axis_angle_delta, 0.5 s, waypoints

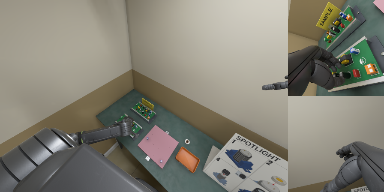R 480 -162 582, 46 57 -68, 77 -64 -1, 81, tips 13 -10 103, 18 89 104, 3 90 105, -11 90 102, -24 88 86. L 384 316 73, -6 32 -94, -98 -18 1, 18, tips 12 -24 104, 20 -54 105, 5 -54 105, -8 -34 49, -18 -35 45. Base. Camera 122 40 757, 60 34 -72, 49 -87 0

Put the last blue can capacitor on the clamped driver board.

right position: 0.0 -0.1 0.0; rotation: -0.05 -0.19 0.98 0.6
left position: 0.0 -14.2 -0.8; rotation: -0.33 -0.01 -0.94 21.0; gripper: 2.3; thumb: 0.1 0.3 0.0; index: 0.0 -0.3 0.0; middle: 0.0 -0.3 0.0; ring: 0.0 0.0 0.6; little: 0.1 0.2 0.4
base: 0.0 0.1 0.0
